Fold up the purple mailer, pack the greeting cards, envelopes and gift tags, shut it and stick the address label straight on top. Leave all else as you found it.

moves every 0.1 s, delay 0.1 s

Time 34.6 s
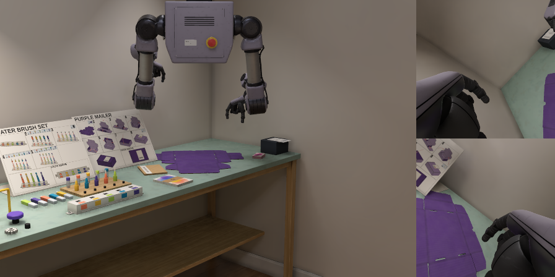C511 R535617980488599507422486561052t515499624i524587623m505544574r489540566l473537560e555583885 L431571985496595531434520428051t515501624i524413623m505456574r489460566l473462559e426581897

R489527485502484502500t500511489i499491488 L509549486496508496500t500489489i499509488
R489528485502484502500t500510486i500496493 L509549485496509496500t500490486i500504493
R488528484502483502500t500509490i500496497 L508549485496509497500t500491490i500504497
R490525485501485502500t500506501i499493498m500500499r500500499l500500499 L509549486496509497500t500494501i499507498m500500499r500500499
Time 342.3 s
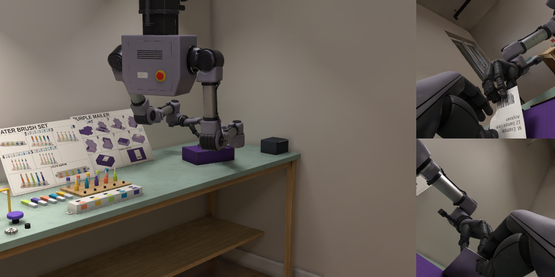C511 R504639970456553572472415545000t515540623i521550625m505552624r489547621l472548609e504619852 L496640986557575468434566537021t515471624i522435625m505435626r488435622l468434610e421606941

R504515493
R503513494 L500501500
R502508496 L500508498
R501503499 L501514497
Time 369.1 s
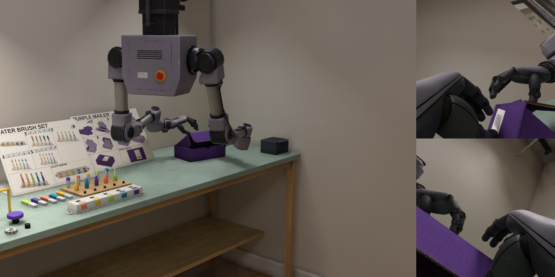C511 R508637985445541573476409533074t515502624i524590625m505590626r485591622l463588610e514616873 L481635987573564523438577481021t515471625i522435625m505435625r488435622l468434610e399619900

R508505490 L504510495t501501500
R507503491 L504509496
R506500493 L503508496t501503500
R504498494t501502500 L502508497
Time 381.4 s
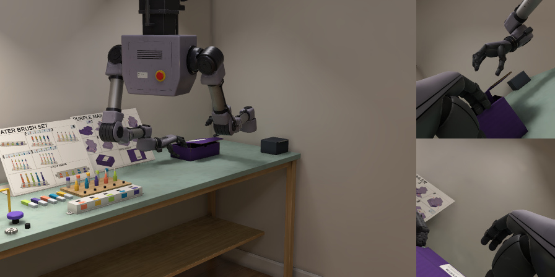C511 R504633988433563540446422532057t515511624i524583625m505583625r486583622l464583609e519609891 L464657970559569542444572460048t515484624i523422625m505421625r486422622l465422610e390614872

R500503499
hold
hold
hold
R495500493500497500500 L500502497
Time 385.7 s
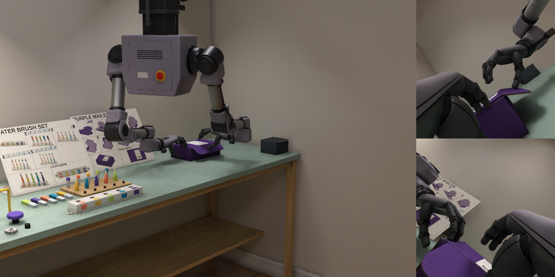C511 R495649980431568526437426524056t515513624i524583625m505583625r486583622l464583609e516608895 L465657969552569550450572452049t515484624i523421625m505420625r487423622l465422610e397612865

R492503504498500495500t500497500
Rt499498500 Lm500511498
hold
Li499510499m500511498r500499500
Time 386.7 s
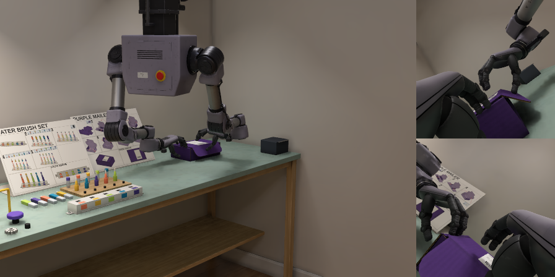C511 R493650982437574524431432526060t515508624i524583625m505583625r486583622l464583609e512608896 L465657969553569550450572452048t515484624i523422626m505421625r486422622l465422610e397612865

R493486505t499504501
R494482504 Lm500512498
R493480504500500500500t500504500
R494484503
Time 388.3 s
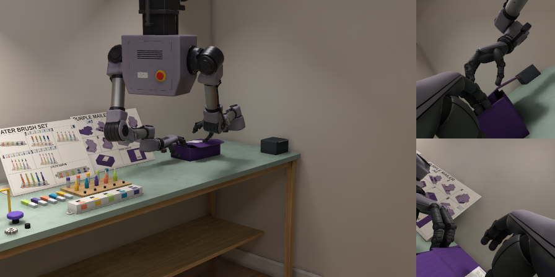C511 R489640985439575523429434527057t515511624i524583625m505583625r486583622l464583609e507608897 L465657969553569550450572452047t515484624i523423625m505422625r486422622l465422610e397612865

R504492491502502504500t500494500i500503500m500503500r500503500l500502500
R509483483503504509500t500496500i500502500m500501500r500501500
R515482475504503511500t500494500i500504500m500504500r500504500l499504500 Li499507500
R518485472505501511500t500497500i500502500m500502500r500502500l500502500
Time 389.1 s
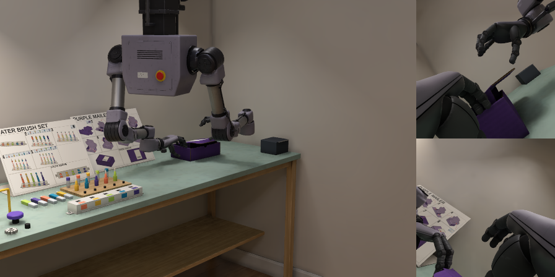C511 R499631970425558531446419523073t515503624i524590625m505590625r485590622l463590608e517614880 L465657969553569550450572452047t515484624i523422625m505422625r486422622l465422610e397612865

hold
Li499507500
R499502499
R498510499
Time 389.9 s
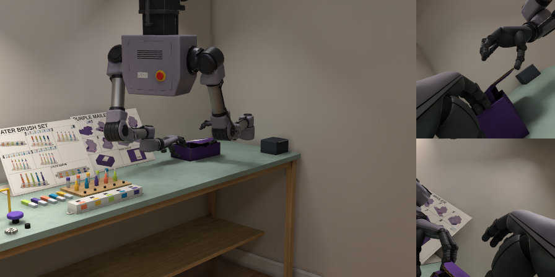C511 R498636970424557531447418522073t515503624i524590625m505591625r485591622l463590609e517614880 L465657969553569550450572452048t515484624i523422626m505422625r486422622l465422610e397612865

R495502503
R496501503
R495501503
R493501504 Lm500513497
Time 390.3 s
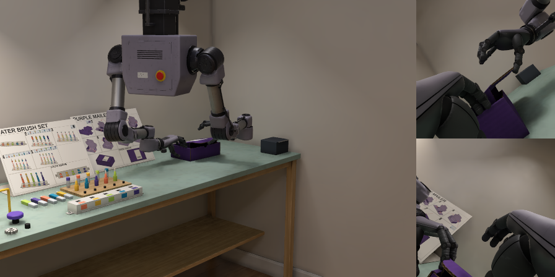C511 R496637972424557531447418522074t515502624i524590625m505591625r485591622l463590609e516613882 L465657969553569550450572452047t515484624i523423625m505422626r486422622l465422610e397612865

R494502504
R496501503
hold
hold
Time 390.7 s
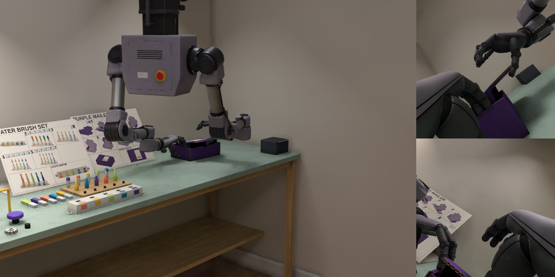C511 R494637974424557531447418522074t515502624i524590625m505591625r485591622l463590609e514613884 L465657969553569550450572452047t515484624i523423625m505422625r486422622l465422610e397612865

hold
R509500491
R516497484
R512486487
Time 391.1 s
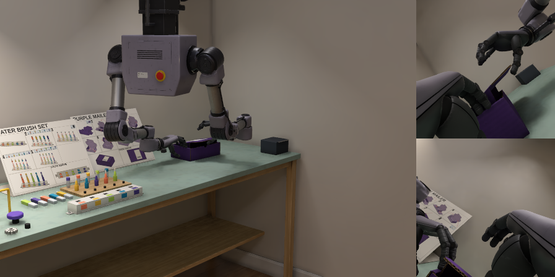C511 R496637972424557532447418522073t515502624i524590625m505591625r485591622l463590609e515613883 L465657969553569550450572453047t515484624i523423625m505422625r486422622l465422610e397612865

R502477497
R491484508
R483496514500500500500
R485511512499500499500
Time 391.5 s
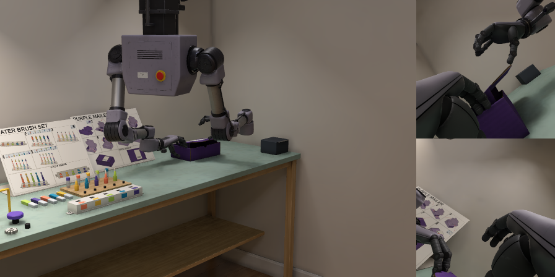C511 R496630972425558531447418522073t515502624i524590625m505591625r485591622l463590609e516614880 L465657969553569550450572452047t515484624i523423625m505422625r486422622l465422610e397612865

R492524505498500496500 Li499506499
R495531501498500495500
R495532501498500494500 Lm500513497
R494528503498500493500
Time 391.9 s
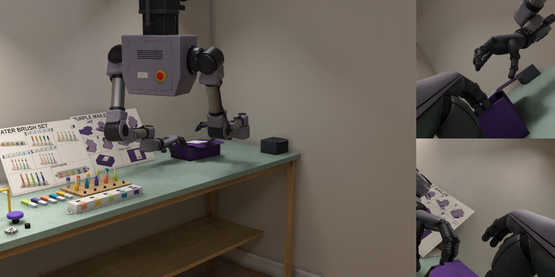C511 R492641975428562530443422524073t515503624i524590625m505591625r485591622l463590609e512613885 L465657969552569550450572452047t515484624i523423625m505422625r486422622l465422610e397612865

R493524504497500493500 Li500505500
R492519505497500494500
R492514505498500496500
R497504501500501499500t500497500
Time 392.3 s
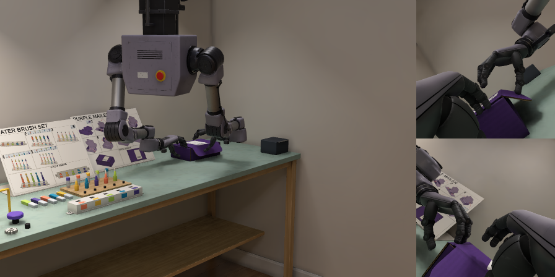C511 R490650977434570527436428527071t515505625i524590625m505591625r485591622l463590609e509611889 L465657969552569550450572452047t515484624i523423625m505422625r486422622l465422610e397612865

R503494495502501503500
R508484492503500507500t499497499 Lm500512497
R510476492504500510500
R508473493504500510500 Lm500513497
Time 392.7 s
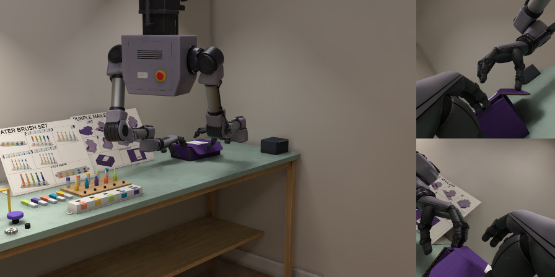C511 R492646976430565530440424525074t515502624i524590625m505591625r485591622l463590609e511612888 L465657969553569550450572452047t515484624i523422625m505422625r486422622l465422610e397612865

R506473494503500510500
R506474495503499509500
R508477493503499507500
R513487488503500506500t500501501
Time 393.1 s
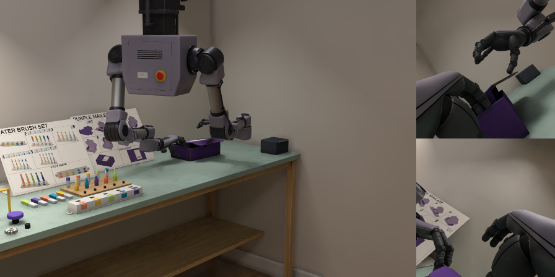C511 R494634974422554532450416521074t515502624i524590625m505591625r485591622l463590609e515613884 L465657969553569550450572452047t515484624i523422625m505422625r486422622l465422610e397612865

R517498483502500505500
R512502487
R504501495500500502500
hold
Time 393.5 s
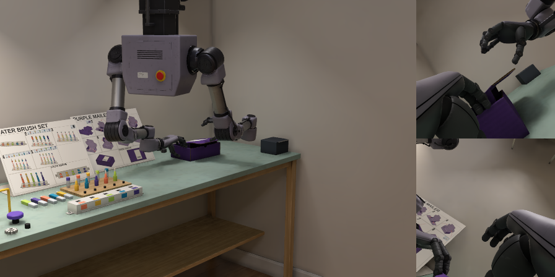C511 R500631969420549534455413519073t515503625i524590625m505591625r485591622l463590609e520614879 L465657969553569550450572452047t515484624i523422625m505422625r486422622l465422610e397612865

hold
R497506502
R495511504501500501500
R494509505
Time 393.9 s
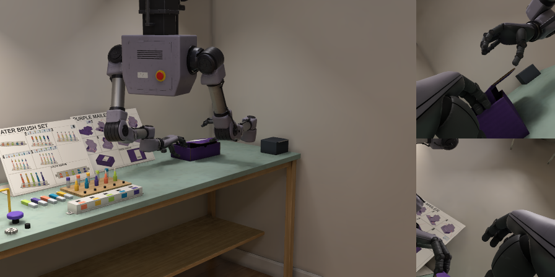C511 R499633970419548534456412518073t515503625i524590625m505591625r485591622l463590609e520613879 L465657969553569550450572452047t515484624i523422625m505422625r486422622l465422610e397612865

R494504504
R495501502
hold
hold
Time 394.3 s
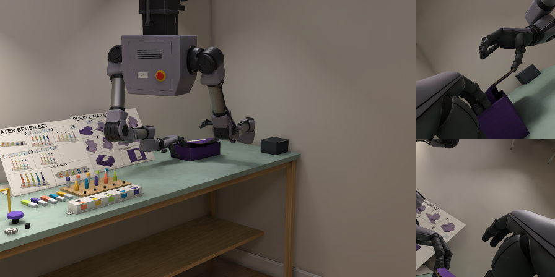C511 R497635971419547534456412518074t515502625i524590625m505591625r485591622l463590609e519613882 L465657969552569550450572452047t515484624i523422625m505422625r486422622l465422610e397612865

R498501501
R496501502500500501500
R495500504t500502499 Lm500513498
R493500505501500502500t500503500
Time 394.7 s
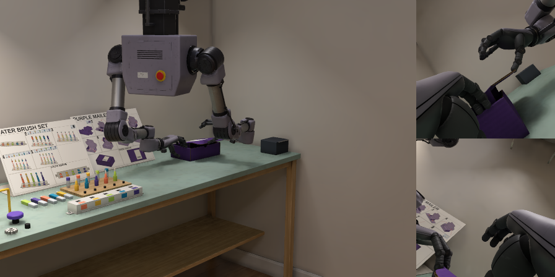C511 R497635972419547534457412518076t515500624i524590625m505591625r485591622l463590609e518613883 L465657969552569550450572452047t515484624i523422625m505422625r486422622l465422610e397612865

R492500506501500503500
R490501507501500503500t499506500
R488501509502500504500 L499509498498501502500m500514497
R488501509503500505500t499509500
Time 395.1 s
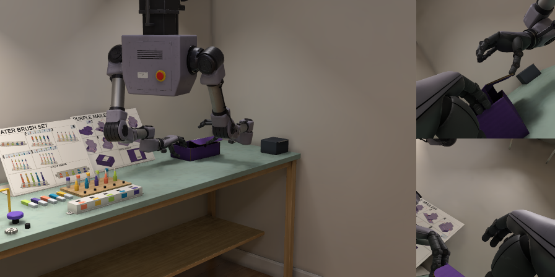C511 R494635974418545534459411518076t515500624i524590625m505591625r485591622l463590609e517612885 L465657969552569550450572452048t515484624i523422625m505422626r486422622l465422610e396612865

R492502505502500504500t499506501
hold
R498500500
Rt501502500
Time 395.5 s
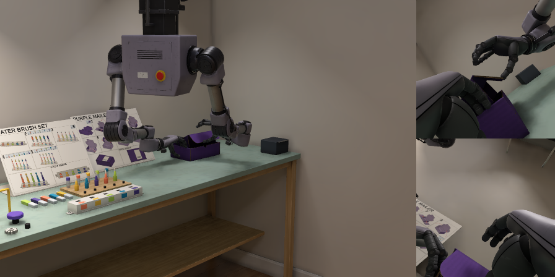C511 R492635976416541535462409516070t514506624i524590625m505591625r485591622l463590609e516611888 L465657969553569550450572453047t515484624i523422625m505422625r486422622l465422610e396612865

Rt501501500
R498501500t501500500
R494503503t501499500 Lm500514497
R490505507t501500500i500499500m500499500r500499500l500499500
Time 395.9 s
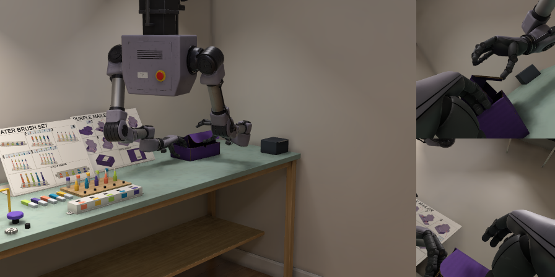C511 R492636977416541535462409516071t515505624i524590625m505591625r485591622l463590609e516611889 L465657969553569550450572453047t515484624i523422625m505422625r486422622l465422610e396612865

R488506510500500499500
R487507509499500498500i500498500l500498501
R488507508498500496500t500503500i500498500r500498500
R489508507497500493500t500508500i500496500m500498500r500495500l501496501
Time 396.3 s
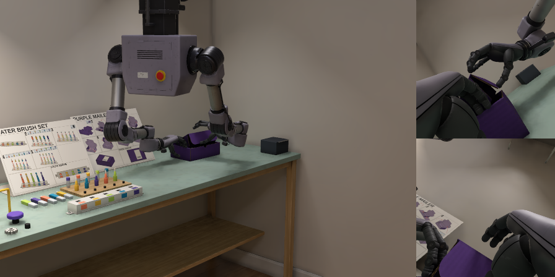C511 R487638981417543535460410517071t515504624i524589625m505590625r485590622l463589609e514609893 L465657969553569550450572453047t515484624i523422625m505422625r486422622l465422610e396612865

R492507505496500491500t500512500i500494500m500497500
R494506502496500490500t500511500i500494500m500496500r500495500l501496500
R496505500496500490500t500512500i499493500m500495500
R496505500496500490500m500495500r500495500l501496499
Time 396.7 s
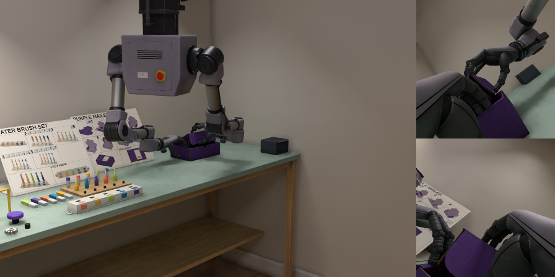C511 R485641983424556532448417522056t515514624i524582625m505586625r486584622l464584610e510609894 L465657969553569550450572453047t515484624i523422625m505422625r486422622l465422610e396612865

R497505500496500490500t501510499i500494500m500495500r501494500l501495500
R497506499496500490500
R498506499496500490500t500511498i499491499m500496499r500496500l501497500
R499505498496500492500i499490499m500496499r500497500l501497500
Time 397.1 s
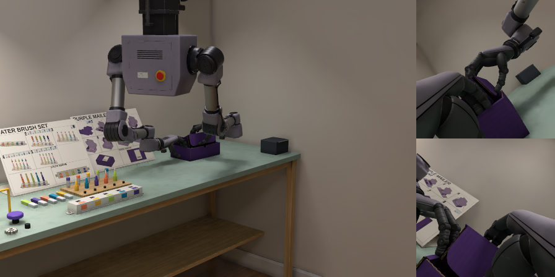C511 R484644983433569528436428527052t516515624i524583625m505581625r486578622l465579610e506610893 L465657969553569550450572453047t515484624i523422625m505422625r486422622l465422610e396612865

R499504498498500494500t499513498
R500504498m500498500
R500504498499500498500
hold
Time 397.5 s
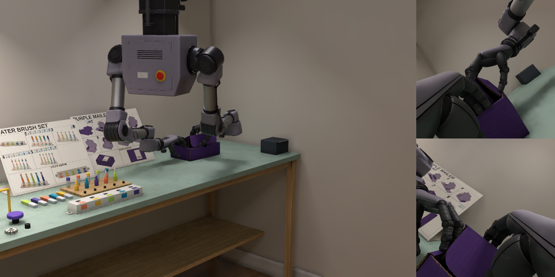C511 R485645983437573526432432529054t517513625i524582625m505580625r487577622l466576610e504610893 L465657969553569550450572453047t515484624i523422625m505422625r486422622l465422610e396612865

hold
R498503500t497515498i499491500
Rt497521497i499488500m500497500r500498499
R498503500500500498500t497522496i499487499m500496500
R498503500499500497500 Li500505500
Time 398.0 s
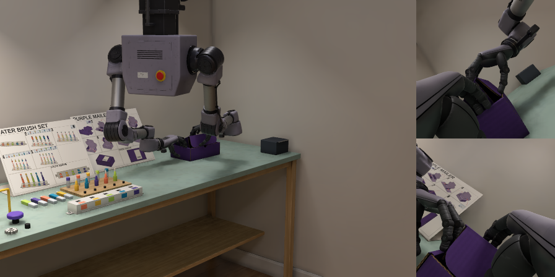C511 R485645983437573526432432529054t517513625i524582625m505581625r487577622l466576610e504610893 L465657969553569550450572452047t515484624i523422625m505422625r486422622l465422610e396612865

Rt497522496
R499503500
hold
Lm500514496
Rt497527494i499485498m500495499
Rt499538489i498479497m500492498r500496500
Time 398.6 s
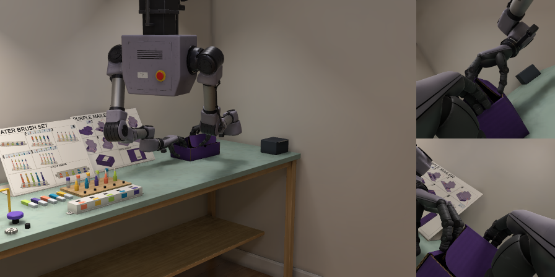C511 R484645983438574526432433530054t517513625i524582625m505581625r487577621l466576610e503610893 L465657969553569550450572452048t515484624i523422626m505422625r486422622l465422610e396612865

Rt499539489i498478497m500491499
R500503499500499497500m500491499
R500504499
hold
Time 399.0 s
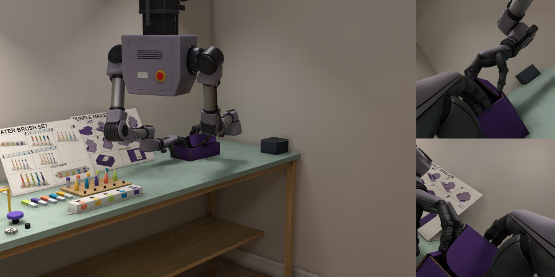C511 R484644983437573526432432529052t516515625i524583625m505581625r487577622l466576610e503610894 L465657969553569550450572452047t515484624i523422626m505422625r486422622l465422610e396612865

hold
R499502499t499520496i499488499m500495499r500498500 Li500505499m500514497
R498500499500500497500t501500500i500499500m500499500r500499500
R498500499t500499500i500501500m500501500r500501500l500501500
R498500499500500498500m500501500
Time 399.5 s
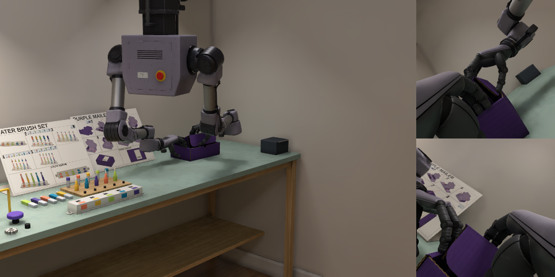C511 R484644983437574526432432529053t516514625i524583625m505580625r487577622l466576610e503610893 L465657969553569550450572453047t515484624i523422625m505422625r486422622l465422610e396612865

R498499500500499500500
R500499501t500499500i500503500m500503500r500503500l499503500
R504499505501500501500t500497499i500504500m500505500r500505500l499505500
R507500508i500503500m500503500
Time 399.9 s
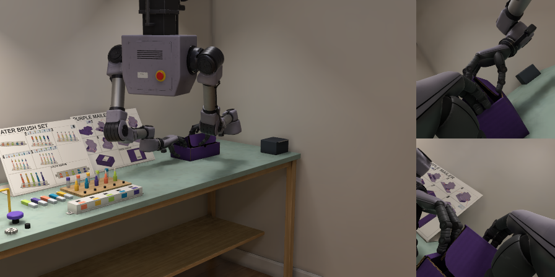C511 R484644984438574526432433529057t517511625i524584625m505582625r486578622l466577610e503609894 L465657969553569550450572452047t515484624i523422625m505422625r486422622l465422610e396612865

R509500510t498498500i500501500
R509501511i500498500m500498500 Li499505500
R510501511
R509500510t498502500i500497500
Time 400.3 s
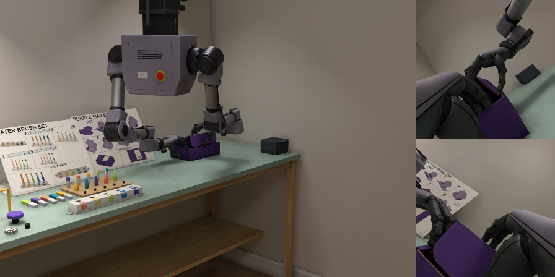C511 R488643988437573526433432528064t517507624i524586625m505585625r486583622l465581610e508606899 L465657969553569550450572452047t515484624i523422625m505422625r486422622l465422610e396612865

R505500506
Rt498503500
Rt498503500
Rt498504500
